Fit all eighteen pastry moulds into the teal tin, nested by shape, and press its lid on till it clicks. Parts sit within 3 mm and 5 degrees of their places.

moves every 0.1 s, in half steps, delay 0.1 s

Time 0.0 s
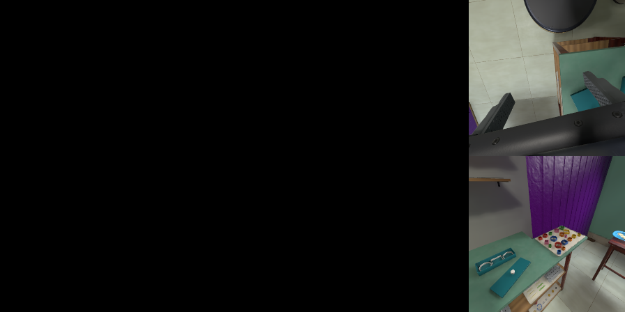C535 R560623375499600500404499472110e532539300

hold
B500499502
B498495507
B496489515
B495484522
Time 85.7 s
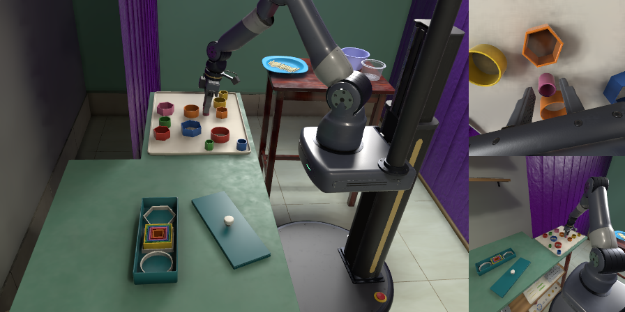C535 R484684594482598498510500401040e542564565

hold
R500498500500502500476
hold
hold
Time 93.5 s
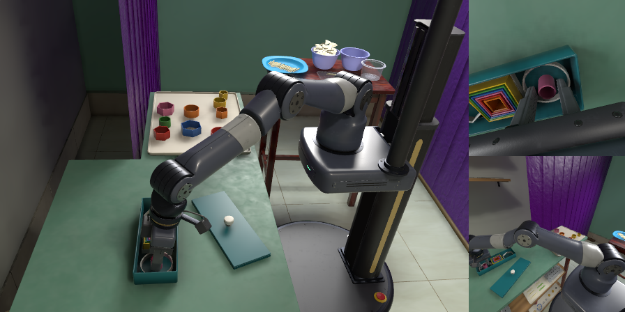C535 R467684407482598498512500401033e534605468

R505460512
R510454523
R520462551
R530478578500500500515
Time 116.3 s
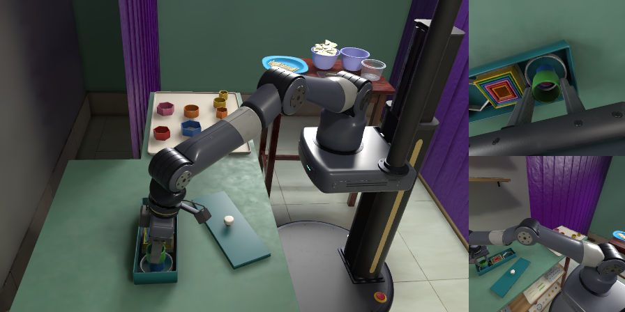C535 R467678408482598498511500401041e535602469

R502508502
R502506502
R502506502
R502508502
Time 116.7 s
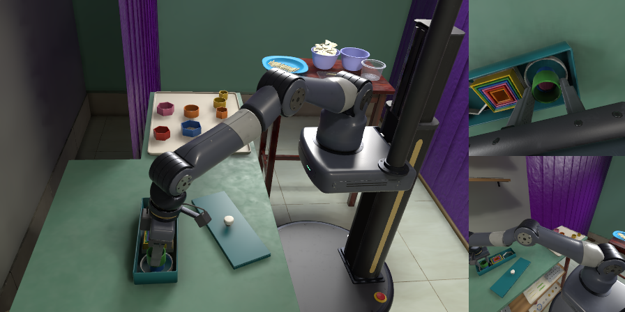C535 R467680407482598498511500401041e535603468

R500508502
R500508502
R502508502
R502508502
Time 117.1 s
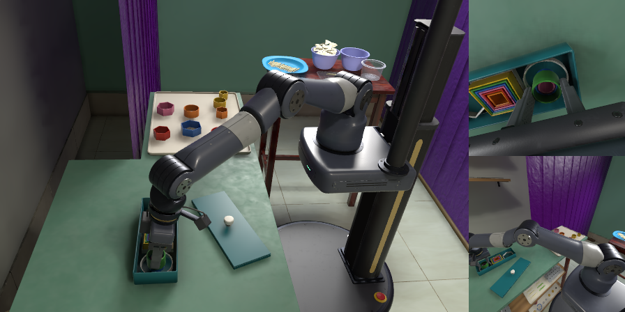C535 R467682407482598498511500401041e534605468

R502508502
R502508502
R502506502
hold
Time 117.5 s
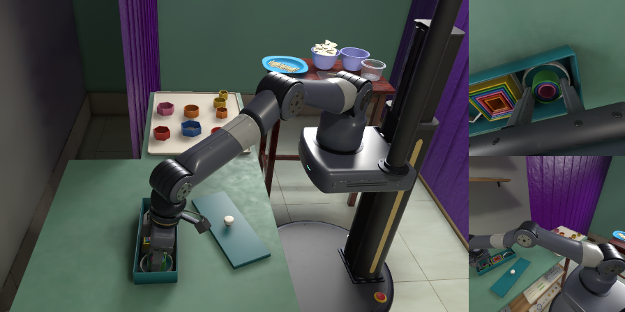C535 R467684407482598498511500401041e534606468

hold
R500498502500500502510
R500498502500500502508
hold
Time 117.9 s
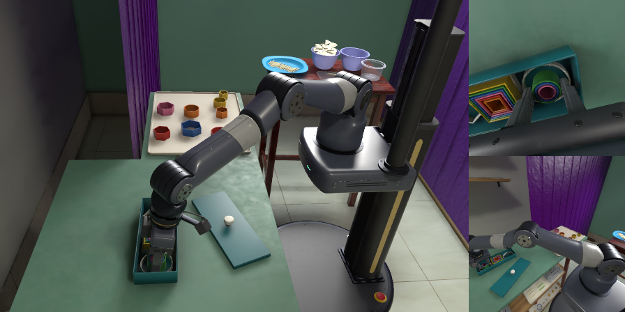C535 R467685407482598498511500401042e534606468

hold
R502490502
R502476502
R503464508
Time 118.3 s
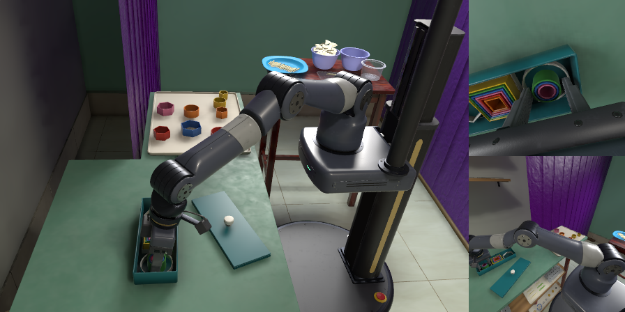C535 R467684407482598498511500401049e534605468

R504454520
R508456546
R512470577
R516484599500500498515
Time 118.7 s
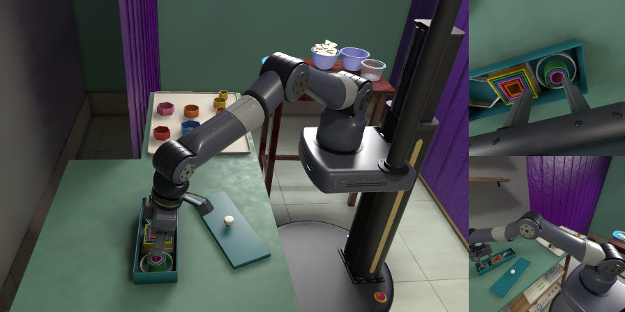C535 R468675414481598498511500401049e536595471

R519490607
R519494609
R519496611500500500500
R519498611
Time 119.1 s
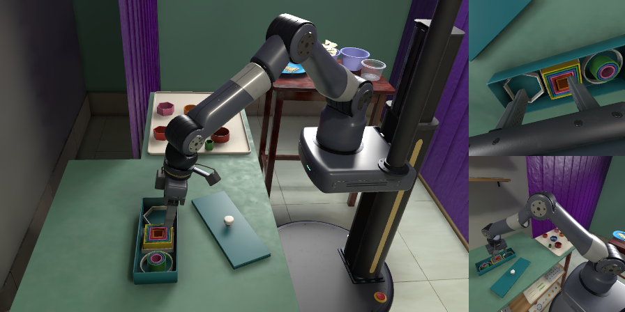C535 R471674438482598498511500401064e539576484

R519498609
R519498607
R519498609
R517498611
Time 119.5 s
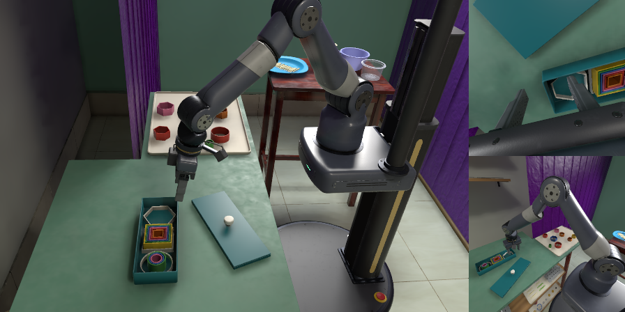C535 R475674462482598498511500401064e541565497

R517498609
R519498609
R519498607
R517498609
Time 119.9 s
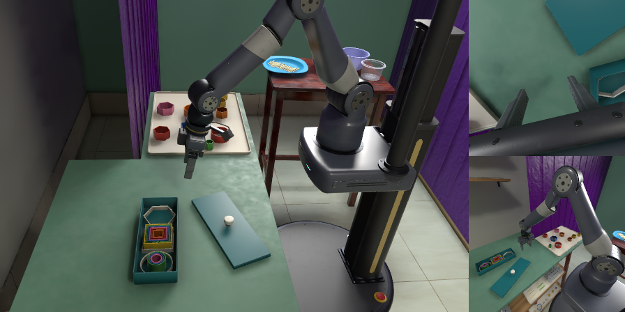C535 R478674486482598498511500401064e544558509

R517498607
R519498609502502498500
R519498611
R517498609
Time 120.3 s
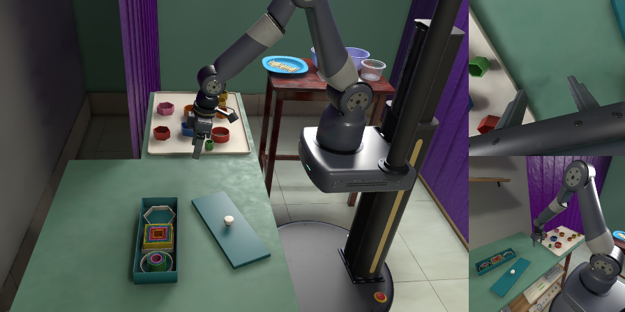C535 R482674510483598498510500401064e547554520

R517498609
R517500609
R517500609
R519500609
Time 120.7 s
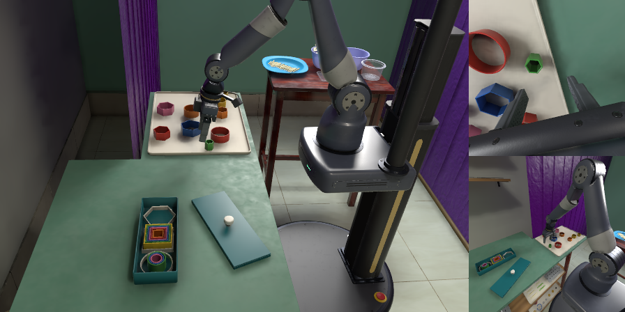C535 R485674534483598498510500401064e549552532

R519498609
R517498607
R517500609
R517500607
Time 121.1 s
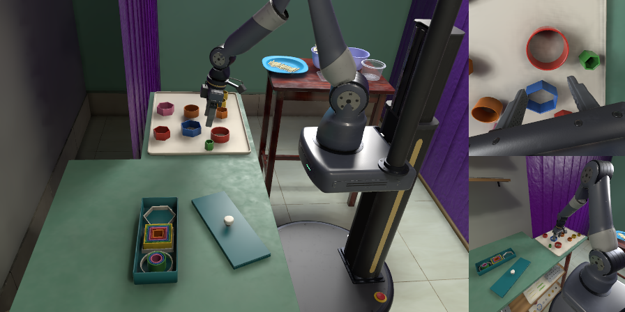C535 R488674555482598498510500401064e551551543

R519500609
R519500607500502500500
R517500607
R517502607
